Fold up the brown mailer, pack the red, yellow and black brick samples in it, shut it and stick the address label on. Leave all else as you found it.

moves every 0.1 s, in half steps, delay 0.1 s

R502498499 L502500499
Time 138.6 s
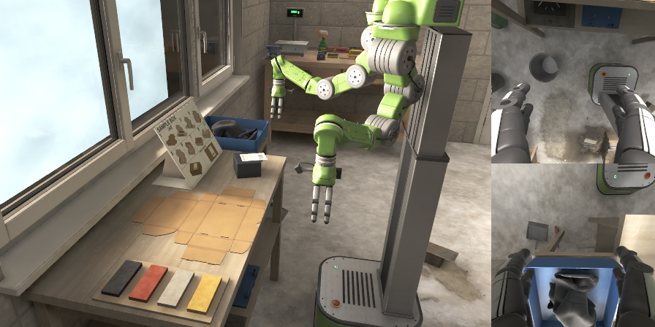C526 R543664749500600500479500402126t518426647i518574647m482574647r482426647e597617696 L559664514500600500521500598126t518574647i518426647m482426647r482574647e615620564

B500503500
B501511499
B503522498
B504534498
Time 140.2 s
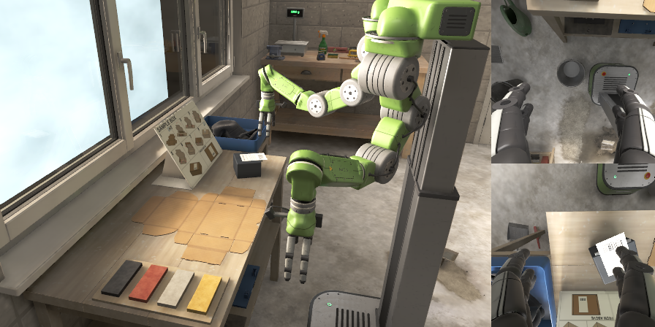C526 R525663685500600500476500403126t518426647i518574647m482574647r482426647e578617633 L533664451500600500524500597126t518574647i518426647m482426647r482574647e592620501

B501509500
hold
hold
hold
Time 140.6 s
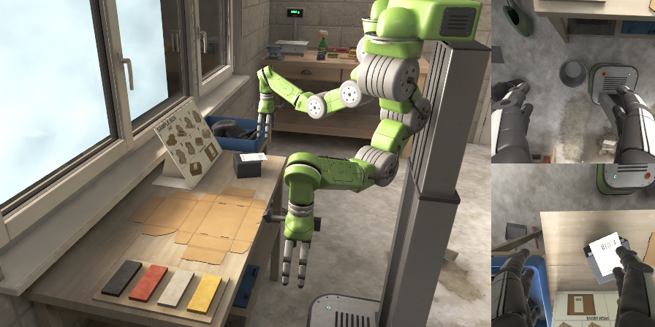C526 R524664683500600500476500403126t518426647i518574647m482574647r482426647e576617629 L532664448500600500524500597126t518574647i518426647m482426647r482574647e590620496

hold
hold
R541504522526486491500t500502500i500498500m500498500r500502500 L489502501500516500500t500498500i500502500m500502500r500498500
R582512555550470479500t500508500i500492500m500492500r500508500 L478502512499530502500t500492500i500508500m500508500r500492500
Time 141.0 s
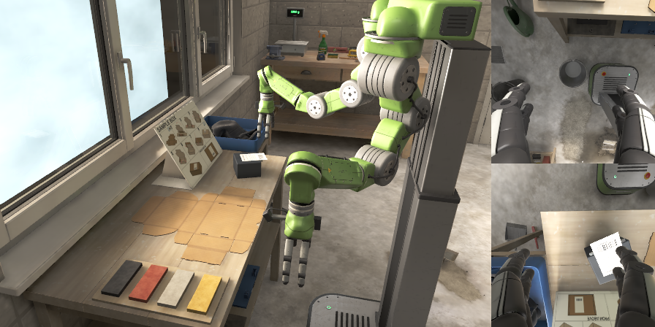C526 R525664684501600502477502403126t518426647i518574647m482574647r482426647e576617629 L532664449500600500525500597126t518574647i518426647m482426647r482574647e590620496

R598504564560464473500t500512500i500488500m500488500r500512500 L474500518499536502500t500488500i500512500m500512500r500488500
R591486559560464471500t500511500i500489500m500489500r500511500 L475500516499538502500t500489500i500511500m500511500r500489500
R568468546559460469500t500508500i500489500m500489500r500511500 L473502515499538502500t500492500i500511500m500511500r500489500
R536454535557456468500t500506500i500489500m500489500r500511500 L473502515501536502500t500494500i500511500m500511500r500489500
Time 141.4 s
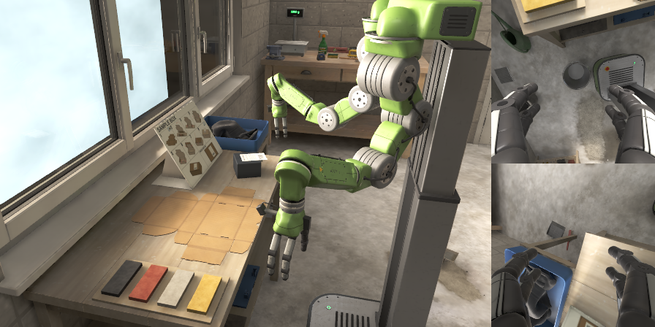C526 R544663698513589544506543410106t518439647i518561647m482561647r482439647e586626618 L526664452499600499550501586106t518561647i518439647m482439647r482561647e588621495

R503440526554454470500t500505500i500489500m500489500r500511500 L472502517502536501500t500495500i500511500m500511500r500489500
R477430521552454469500t500505500i500489500m500489500r500511500 L472500517500538500500t500495500i500511500m500511500r500489500
R452420522554454470500t500507500i500489500m500489500r500511500 L474500519499538502500t500493500i500511500m500511500r500489500
R433414524554452472500t500508500i500489500m500489500r500511500 L475500522499536502500t500492500i500511500m500511500r500489500
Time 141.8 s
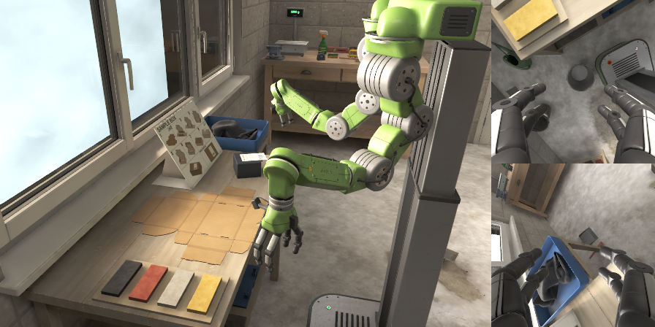C526 R543650704509563577544567440086t518446647i518548647m482548647r482452647e593631608 L520665456499600499572501569086t518554647i518452647m482452647r482548647e586622493

R417406514553450474500t500509500i500489500m500489500r500511500 L475500522499536502500t500491500i500512500m500512500r500488500
R407406496553452474500t500509500i500488500m500488500r500512500e501502490 L475498522499536502500t500491500i500512500m500512500r500488500e487512496
R402408480553452474500t500509500i500495500m500495500r500505500e496502484 L475498522499536502500t500491500i500505500m500505500r500495500
R399410467553454474500t500508500i500494500m500494500r500506500e496504486 L473498521499536502500t500492500i500505500m500505500r500495500
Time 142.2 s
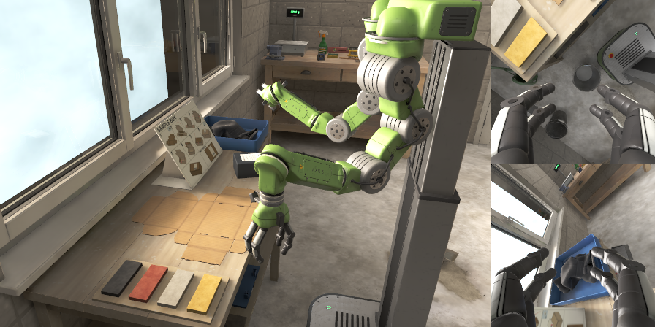C526 R524630707488530595572569487061t518457647i518534647m482534647r482466647e592632605 L514665461498600499588503548061t518543647i518466647m482466647r482534647e583623492

R401414455551454473500t500511500e497506489 L475500522499536502500t500489500i500504500m500504500r500496500e490502497
R401418447551454475500t500504499i500491498m500491498r500509498e500502494 L476500524499538502500t500496499i500508498m500508498r500492498e488504499
R404426435550456477500t500515496i500475492m500475492r500525492 L478498527499538502500t500485496i500525493m500525493r500475493
R406434421550458477500t500503500i500501500m500501500r500499500 L477496529499536502500t500497500i500499500m500499500r500501500
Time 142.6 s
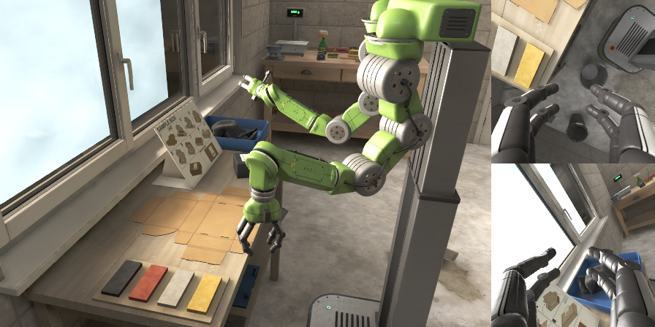C526 R502611697461501592580550534044t518467646i518527646m482527646r482473646e591632603 L508665466496600499598504522045t518533646i518472646m482472646r482528646e580625492

R409442410548458478500i500507502m500507502r500493502 L477498529499536502500i500494502m500494502r500506502
R414448402548458478500 L478498527499536502500
R418454395548458478500 L478498527499538502500
R425460397545462482500 L478498525499534502500i500498500m500498500r500502500
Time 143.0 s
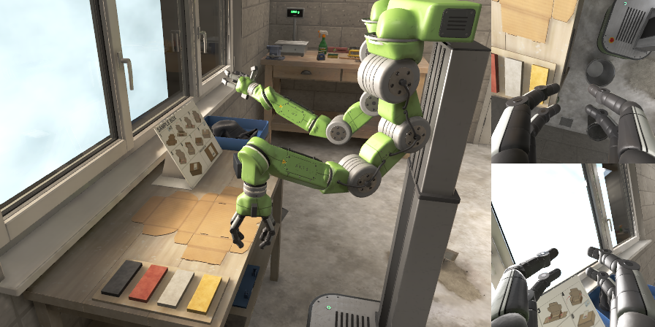C526 R482599677435481573571519568043t518470647i518529647m482529647r482471647e590632601 L503664472495600499600505495043t518530647i518471647m482471647r482529647e577625492

R455478433528476489500 L487498517499522502500
R484490475511488497500
hold
R504498501
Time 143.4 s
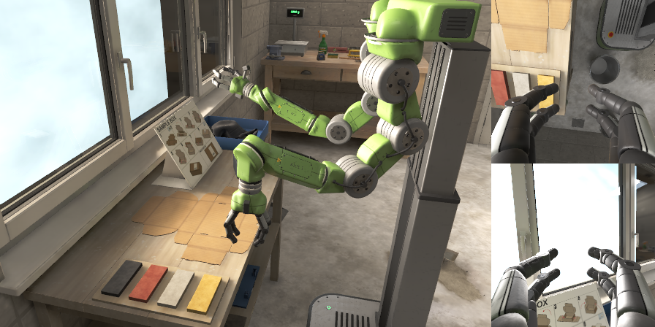C526 R473595666424475560561502579044t518470647i518530647m482530647r482470647e590631600 L500664475495600499598505481044t518530647i518470647m482470647r482530647e575626492

hold
L502500501
hold
hold
